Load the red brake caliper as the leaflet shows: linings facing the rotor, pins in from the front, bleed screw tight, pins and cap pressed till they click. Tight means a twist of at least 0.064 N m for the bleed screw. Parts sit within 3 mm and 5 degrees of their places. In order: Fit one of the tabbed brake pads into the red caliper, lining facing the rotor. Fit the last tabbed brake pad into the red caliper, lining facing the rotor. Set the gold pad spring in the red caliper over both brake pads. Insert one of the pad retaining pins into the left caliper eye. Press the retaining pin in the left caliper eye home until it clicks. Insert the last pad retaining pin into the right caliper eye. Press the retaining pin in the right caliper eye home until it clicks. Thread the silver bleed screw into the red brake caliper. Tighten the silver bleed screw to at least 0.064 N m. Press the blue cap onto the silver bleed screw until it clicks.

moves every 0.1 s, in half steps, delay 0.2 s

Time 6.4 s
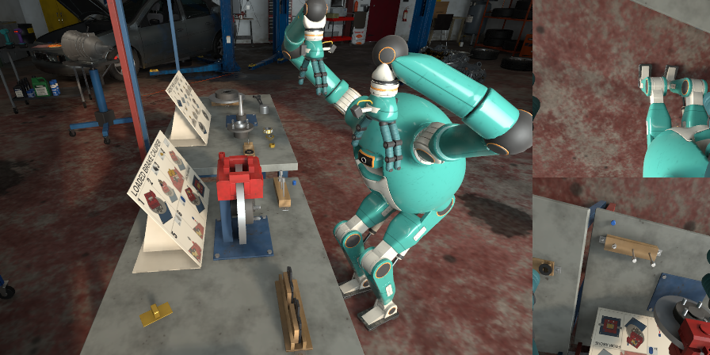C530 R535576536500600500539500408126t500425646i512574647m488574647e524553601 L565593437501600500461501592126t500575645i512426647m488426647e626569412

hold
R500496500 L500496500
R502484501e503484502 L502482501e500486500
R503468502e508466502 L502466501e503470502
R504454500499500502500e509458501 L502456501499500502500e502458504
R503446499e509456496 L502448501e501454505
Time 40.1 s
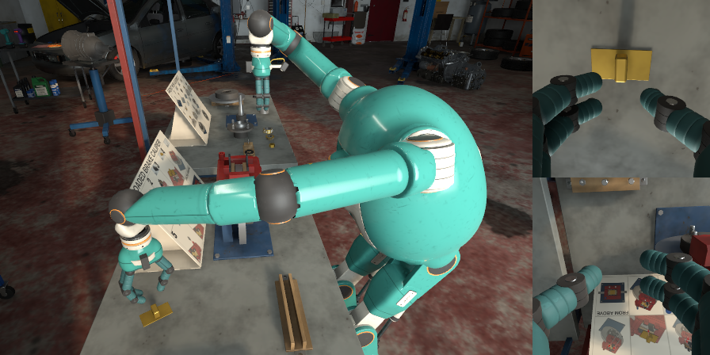C530 R493583508500600500512500401030t500476646i512522646m488522646e520546574 L431660384500600500583500556029t500524645i512477646m488477646e502585371

L500504500
hold
hold
L500514502t500499500i500501500m500501500
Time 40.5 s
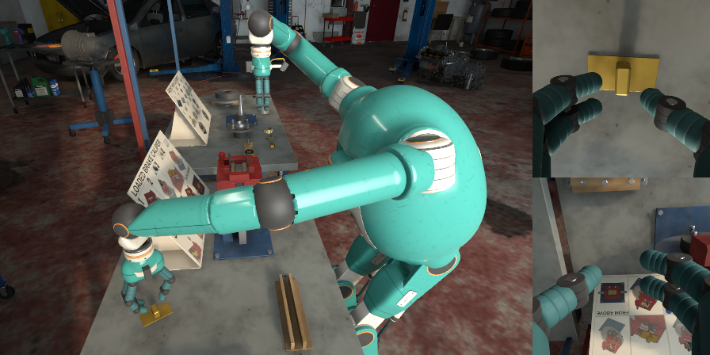C530 R493583508500600500512500401030t500476646i512522646m488522646e520546574 L431664384500600500583500556029t500524645i512477646m488477646e502586371

L499530504t500494499i500505499m500505499
L499538504t500498500i500502500m500502500
L500534500t500493498i500506498m500506498
L500520500t500502501i500499501m500499501
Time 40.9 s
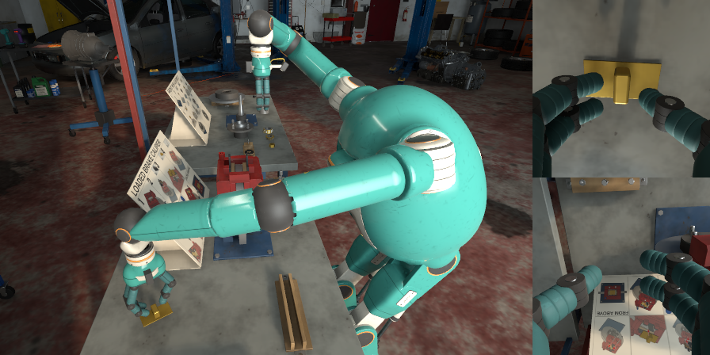C530 R493583508500600500512500401030t500476646i512522646m488522646e520546574 L431669384500600500583500556023t500520645i512480646m488480646e502590373

hold
L500502500
Lt500497500i500503500m500503500
Lt500495500i500506500m500506500
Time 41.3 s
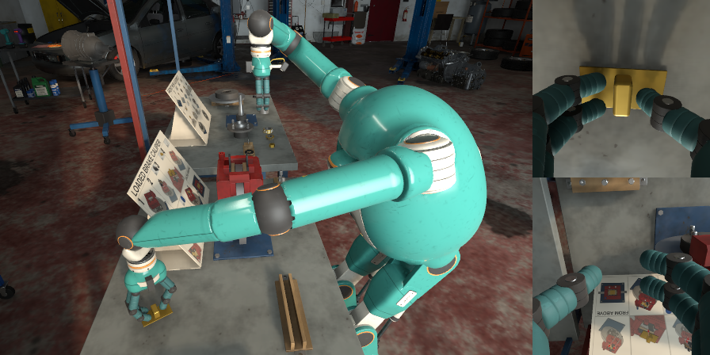C530 R493583508500600500512500401030t500476646i512522646m488522646e520546574 L431672384500600500583500556025t500522645i512480647m488479647e502592374

hold
Lt500496500i500505500m500505500
Lt500495500i500506500m500506500
Li500506500
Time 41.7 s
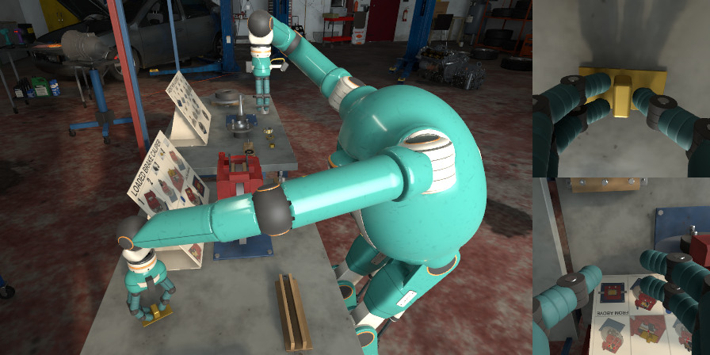C530 R493583508500600500512500401030t500476646i512522646m488522646e520546574 L431672384500600500583500556015t500517645i512485647m488485647e502592374

Lt500501500i500503500m500503500
Lt500495498i500504498m500504498
Lt500488495i500508496m500509496
Lt500482492i500511494m500511494
Li500511495m500511495
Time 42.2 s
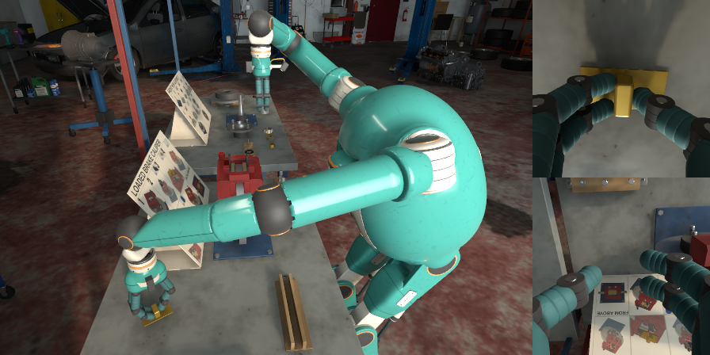C530 R493583508500600500512500401030t500476646i512522646m488522646e520546574 L431672384500600500583500556010t500515645i512488647m488488647e502592374

Li500512495m500512495
hold
hold
L500478500
L500454502
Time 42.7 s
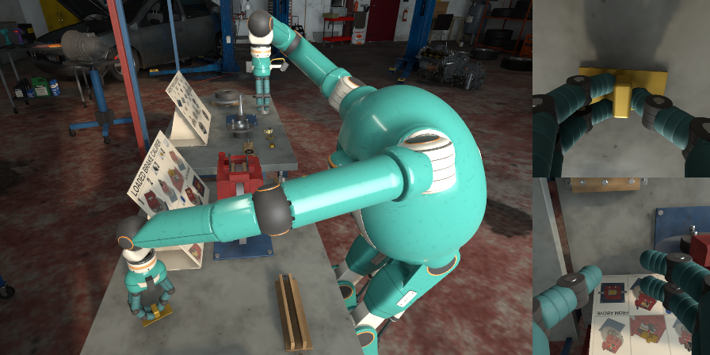C530 R493583508500600500512500401030t500476646i512522646m488522646e520546574 L431672384500600500583500556009t500514645i512488646m488488646e502592374

L502428502500494500500
L505410507500488500500
L508390513500482500500
L513382520500478500500
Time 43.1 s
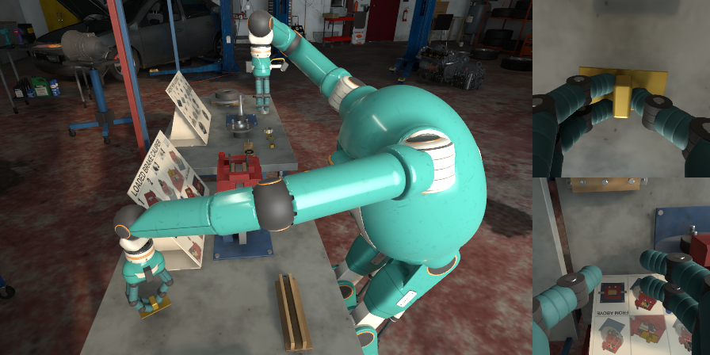C530 R493583508500600500512500401030t500476646i512522646m488522646e520546574 L431660385500600500581500559009t500514645i512488646m488488646e503582369

L520380529500476500500e514424484
L527384538500472498500e515426492
L532390547502470498500e514428498
L535396553502470498500
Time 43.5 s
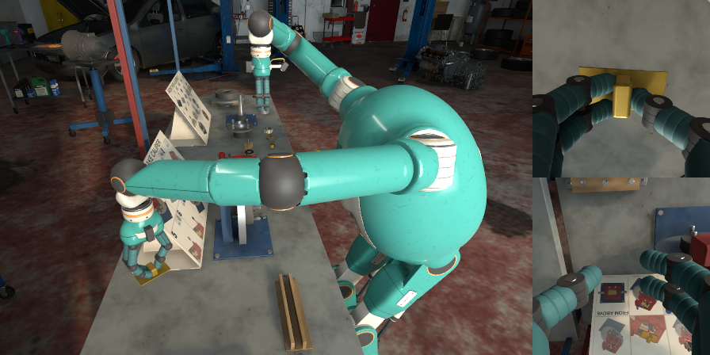C530 R493583508500600500512500401030t500476646i512522646m488522646e520546574 L435635390499600499570501572009t500514645i512488646m488488646e506566365

L540398562500468500500
L545404569500466500500
L548412574500466498500
L551420578500466498500
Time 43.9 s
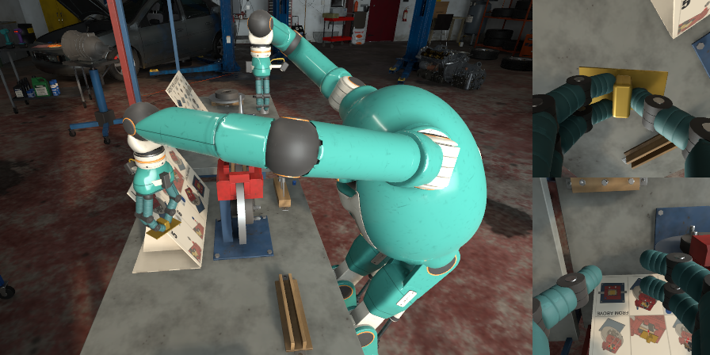C530 R493583508500600500512500401030t500476646i512522646m488522646e520546574 L443612402499600499550501586009t500514645i512488646m488488646e510552366

L554430587500466498500
L558436591502466498500
L559446593502468500500e511452538
L563456598500470500500
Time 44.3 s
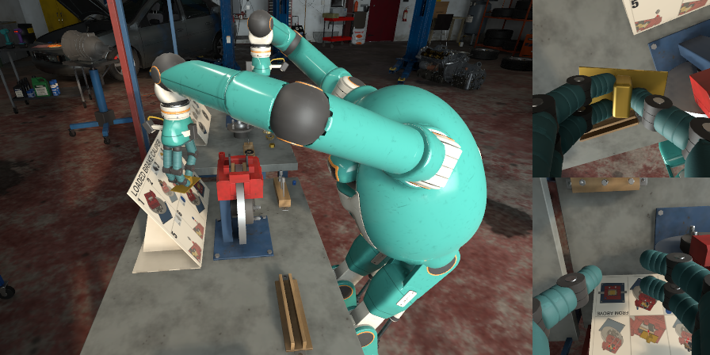C530 R493583508500600500512500401030t500476646i512522646m488522646e520546574 L455595420500600499526501596009t500514645i512488646m488488646e512541372

L566470600500470498500
L566486602502472498500
L559514593502476500500
L551538580500482500500
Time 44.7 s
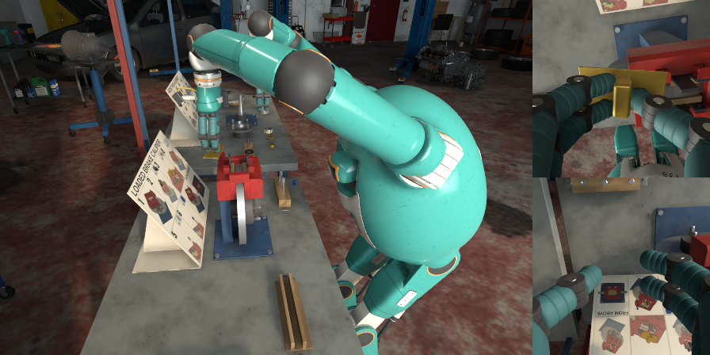C530 R493583508500600500512500401030t500476646i512522646m488522646e520546574 L470586441500600499503501600009t500514645i512488646m488488646e514533382

L533548551500488498500e492502529
L513546522502492498500e494504511
L503528505e495504503
L500510500500498500500e496506499
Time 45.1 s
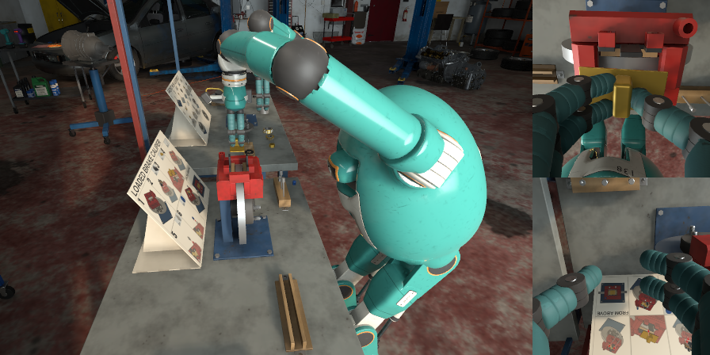C530 R493583508500600500512500401030t500476646i512522646m488522646e520546574 L479594455500600499491501600009t500514645i512488646m488488646e513533388

L500500500
hold
L500500500500500502500
L498508502498500514500
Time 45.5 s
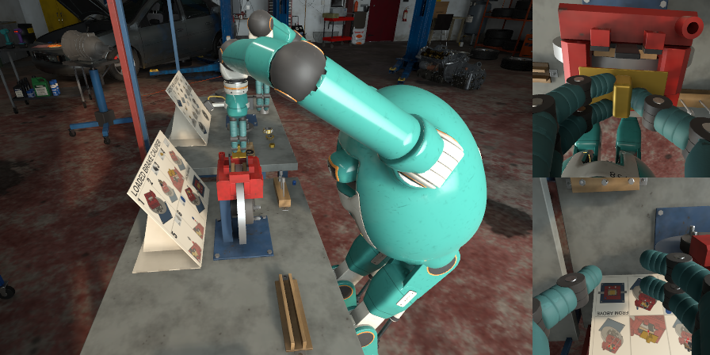C530 R493583508500600500512500401030t500476646i512522646m488522646e520546574 L480597456500600499489501599009t500514645i512488646m488488646e512533388

L497516504495500521500
L497526504493498517500
L498534502
L500536500
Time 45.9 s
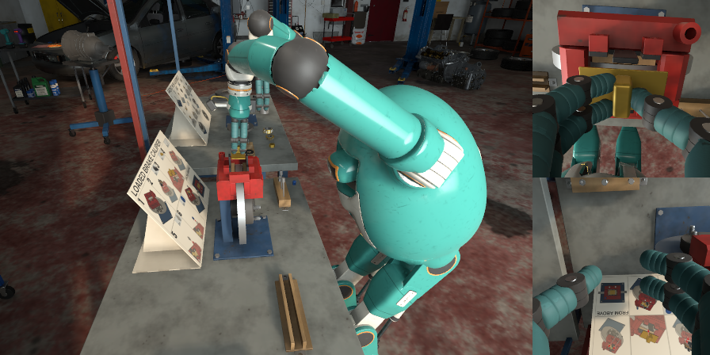C530 R493583508500600500512500401030t500476646i512522646m488522646e520546574 L479599456490599497489502599009t500514645i512488646m488488646e513532389

L500534500
L500530500
L500522500
L500510500
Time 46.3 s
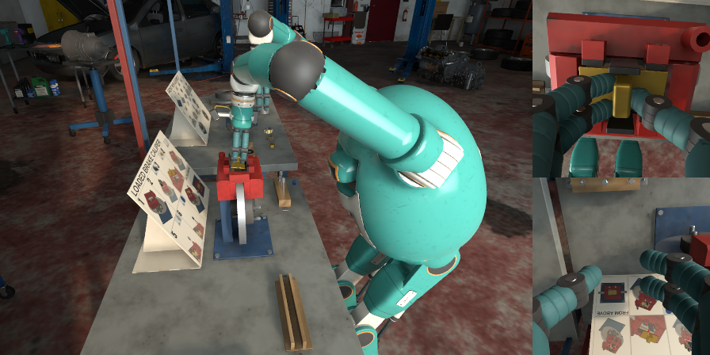C530 R493583508500600500512500401030t500476646i512522646m488522646e520546574 L479607456488599496488503599009t500514645i512488646m488488646e511534389

hold
hold
L498500500501500494500
L498502500502502488500
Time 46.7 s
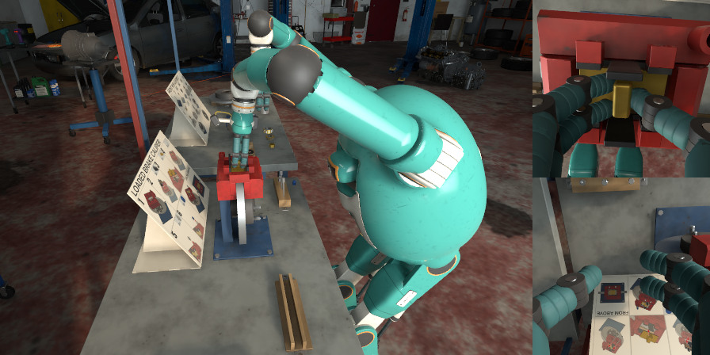C530 R493583508500600500512500401030t500476646i512522646m488522646e520546574 L479609456488599496489502599009t500514645i512488646m488488646e511535389

L498502502502502486500
L498502502502500486500
L498502500500500486500
L498502500500500488500
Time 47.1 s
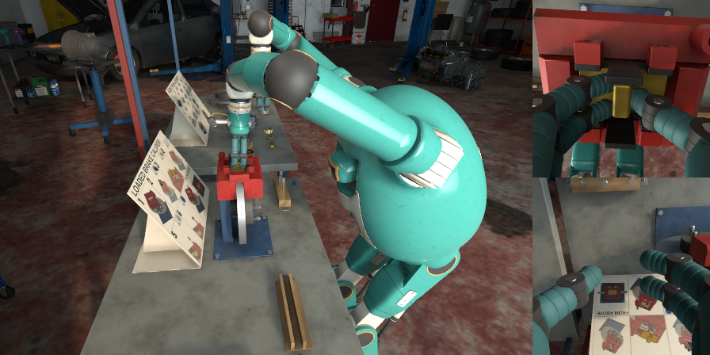C530 R493583508500600500512500401030t500476646i512522646m488522646e520546574 L479609456496600497490502599009t500514645i512488646m488488646e509538390

hold
hold
hold
Lt500492497i500506498m500506498
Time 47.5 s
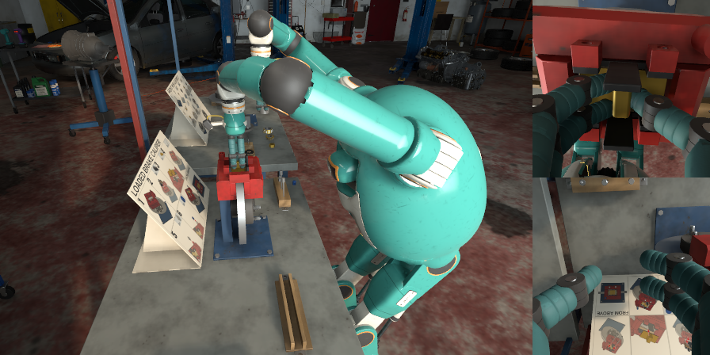C530 R493583508500600500512500401030t500476646i512522646m488522646e520546574 L478610456503600497490503599009t500514645i512488646m488488646e508540391

Lt500501500i500501500m500501500
Lt500502500i500499500m500499500
Lt500503500i500497500m500497500
hold
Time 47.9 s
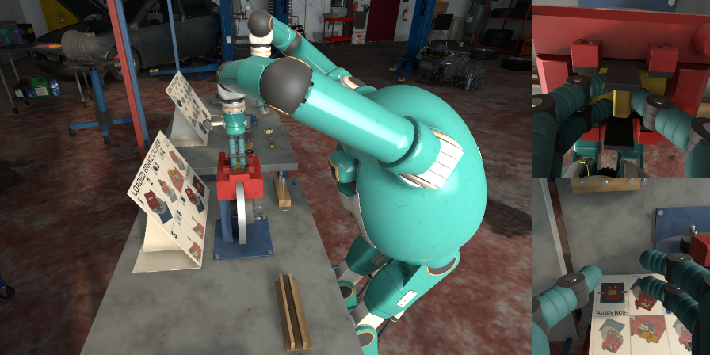C530 R493583508500600500512500401030t500476646i512522646m488522646e520546574 L478610456503600497490503599012t500516645i512487647m488487647e508540391

hold
Li500497500m500497500
hold
L500488500t500504500i500495500m500495500
L500468500e510482503
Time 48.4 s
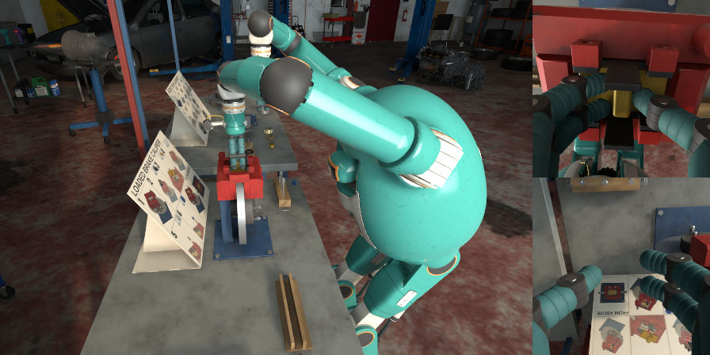C530 R493583508500600500512500401030t500476646i512522646m488522646e520546574 L478610456503600497490503599017t500517645i512484647m488484647e508540391

L500448498500496500500t500506500i500494500m500494500e516472502
L503434494500490500500i500496500m500496500
L503434478500476500500
L505442452500456500500
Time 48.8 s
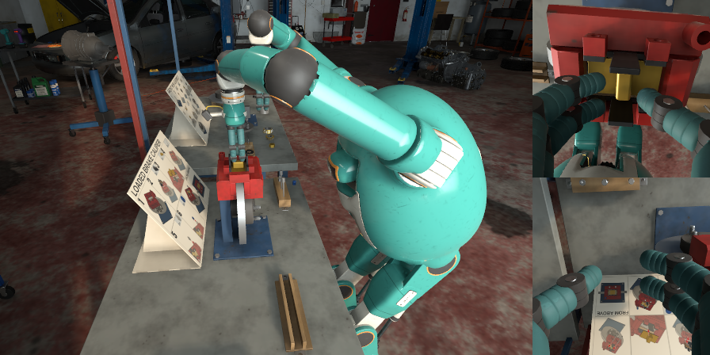C530 R493583508500600500512500401030t500476646i512522646m488522646e520546574 L479599456503600497486503599028t500523645i512478647m488478647e511535391

L504454432502442500500
L504470428502436500500
L504484430500436500500e536478449
L505490434500436502500
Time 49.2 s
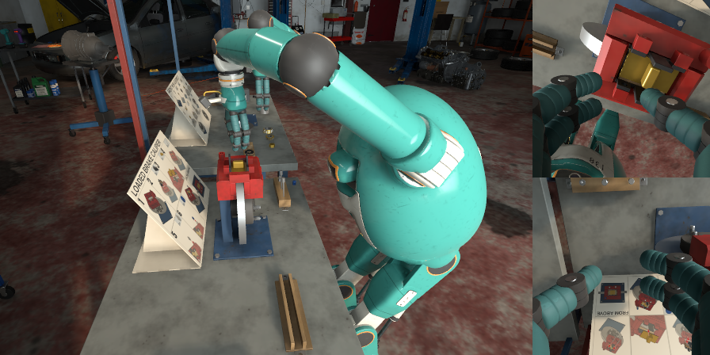C530 R493583508500600500512500401030t500476646i512522646m488522646e520546574 L479589443503600500448502585030t500524645i512477647m488477647e517529380

L505492436500436502500
L505494436500436500500
L504496432500436500500
L504498430498436502500
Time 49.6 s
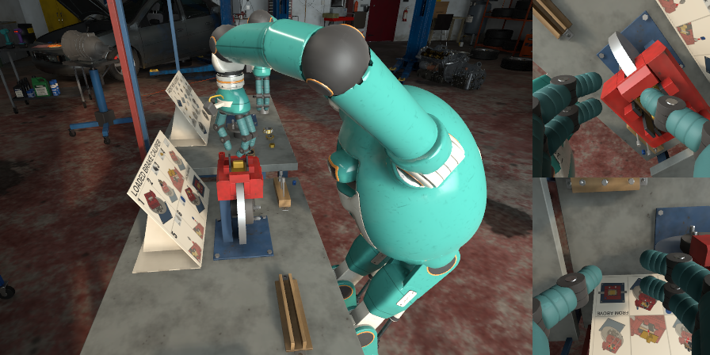C530 R493583508500600500512500401030t500476646i512522646m488522646e520546574 L480587428502600501414501551030t500524645i512477647m488477647e525526369

L505500426498438502500e531506452
L505498422498440500500e532512448
L505500426498450500500e531510456
L504500442500466500500e527504468
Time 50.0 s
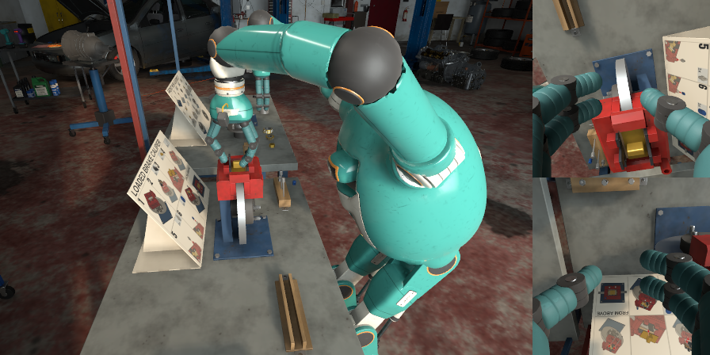C530 R493583508500600500512500401030t500476646i512522646m488522646e520546574 L481587412500600500400500505030t500524645i512477647m488477647e532527357

L503502464500482500500
L500500486498492500500
L500500498498498500500
hold
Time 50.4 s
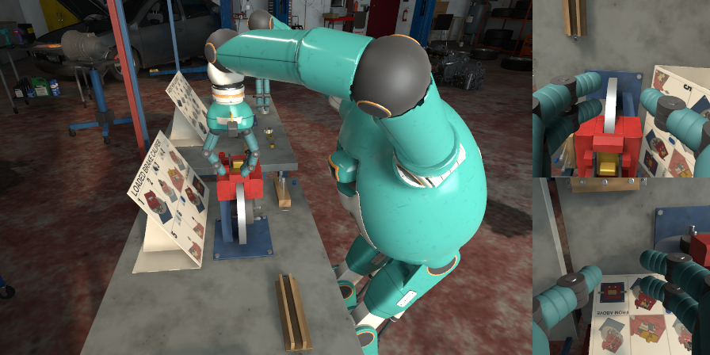C530 R493583508500600500512500401030t500476646i512522646m488522646e520546574 L481587403500600500401500487030t500524645i512477647m488477647e536528352

hold
B496500499
B483500497
B468500495
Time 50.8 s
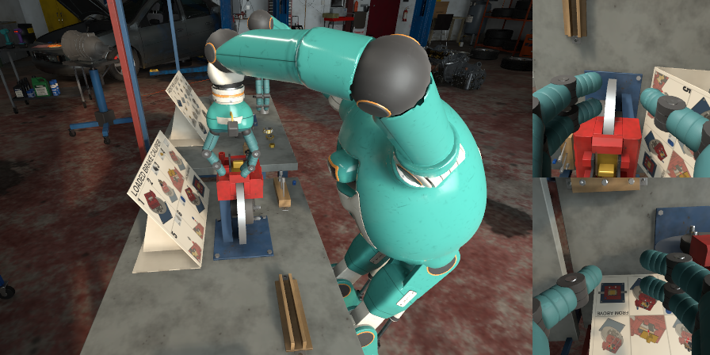C530 R494583508500600500512500401030t500476646i512522646m488522646e521546575 L481587403500600500401500488030t500524645i512477647m488477647e537527353

B458499494
B457499494
B465500496
B482500498
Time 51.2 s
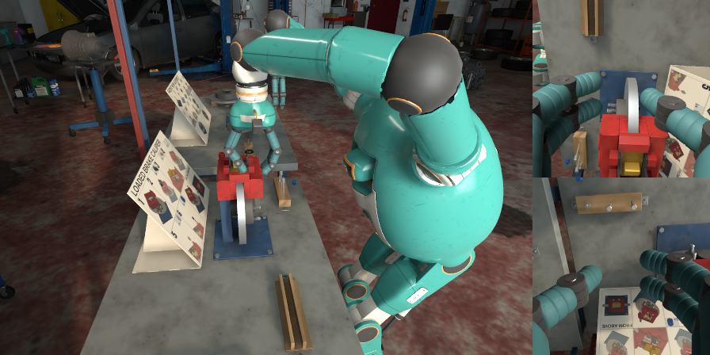C530 R512583512500600500510500401030t500476646i512522646m488522646e539546578 L498586408500600500401500490030t500524645i512477647m488477647e551527356

hold
hold
hold
hold
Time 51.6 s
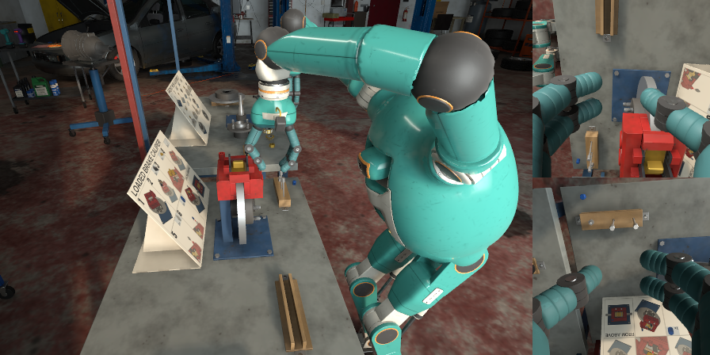C530 R515584513500600500510500401030t500476646i512522646m488522646e544546579 L501587408500600500401500490030t500524645i512477647m488477647e555527356

hold
L500500500
hold
hold
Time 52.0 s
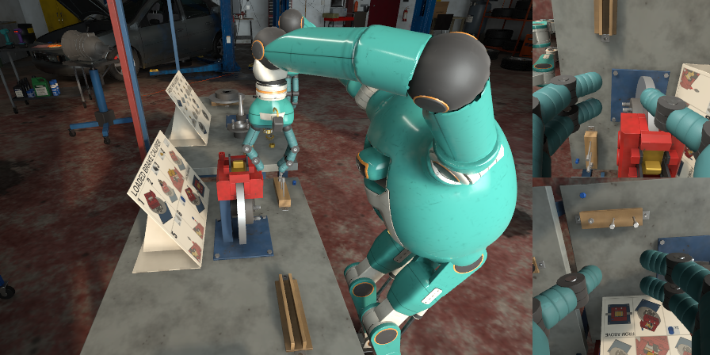C530 R516583513500600500510500401030t500476646i512522646m488522646e544546579 L501587408500600500401500490030t500524645i512477647m488477647e555527356

hold
hold
hold
Re492510499
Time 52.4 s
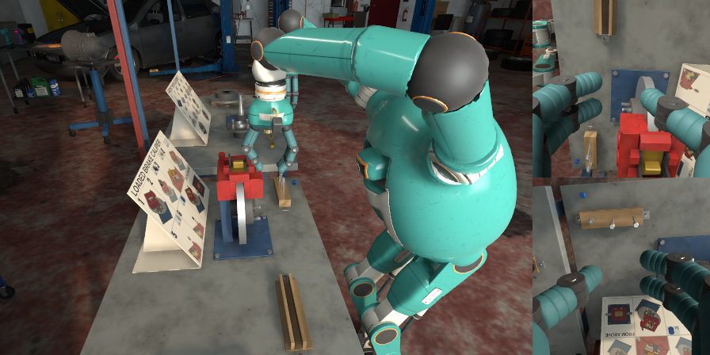C530 R516583513500600500510500401030t500476646i512522646m488522646e544546579 L501587408500600500401500490030t500524645i512477647m488477647e555527356

hold
R500496500498502498500t500502499e490512499
R500480502495506489500t500501499i500499500m500499500e494506499
R499474506491512477500t500501500e498498498
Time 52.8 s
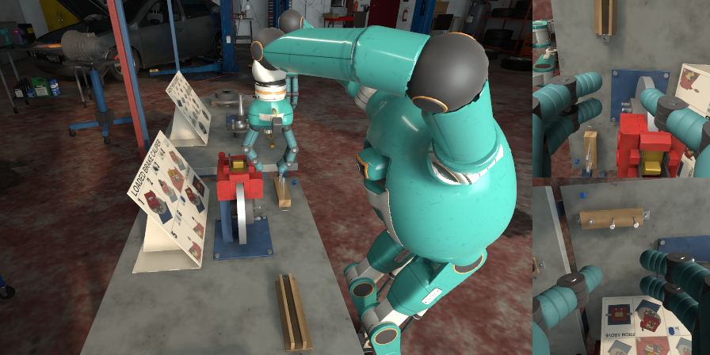C530 R516583513501600500509500400029t500476646i512522646m488522646e542548578 L501587408500600500401500490030t500524645i512477647m488477647e555527356

R503496512484520466500
R506524521479526457500
R505544523476530453500
R504552519474532452500
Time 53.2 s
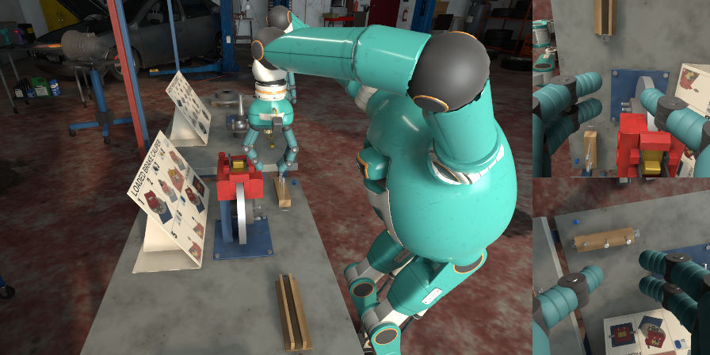C530 R517582515524596486494488401028t500477645i512522646m488522646e544551581 L501587408500600500401500490030t500524645i512477647m488477647e555527356

R502556514473532456500
R503554512471534458500
R502552514471536458500
R502552514473538460500
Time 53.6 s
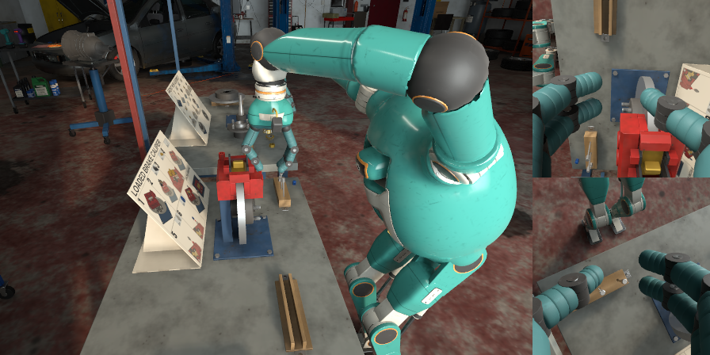C530 R518594518547578458463474411027t500477646i512522646m488522646e550558587 L501587408500600500401500490030t500524645i512477647m488477647e555527356

R503554512472540462500
R503548510474538469500
R503532508482526482500e526516515
R502516502493512491500e513518510
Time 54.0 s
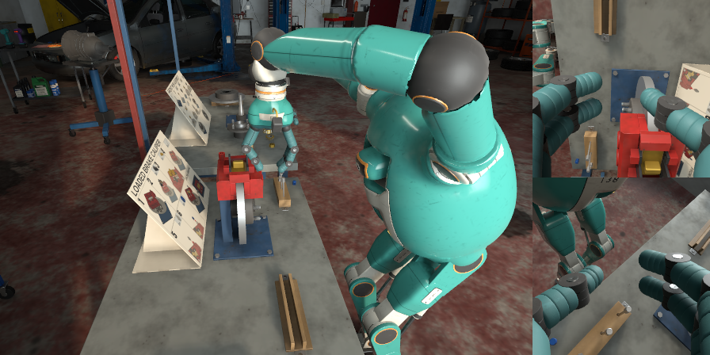C530 R519604520549552429432472433027t500477646i512522646m488522646e558561592 L501587408500600500401500490030t500524645i512477647m488477647e555527356

R502508500497506496500e507518507
R500506500497506496500e507518507
R502510498497504496500e505530509
R502508498497504496500e507542511
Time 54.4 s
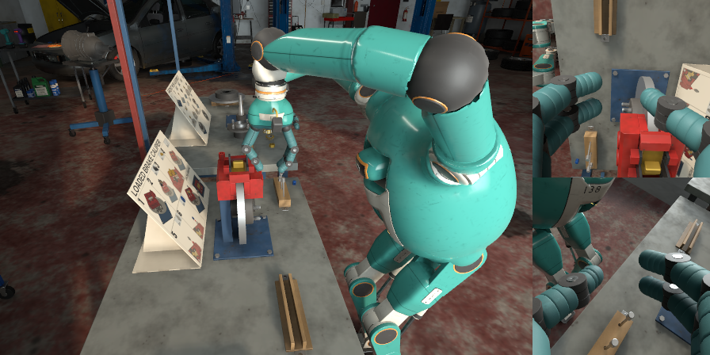C530 R519607520545546423425473439027t500477646i512522646m488522646e560565594 L501587408500600500401500490030t500524645i512477647m488477647e555528356

R501508504497508496500e513542512
R501506506497508496500e517526510
R500504504496508498500
R500506502496506498500e508502503
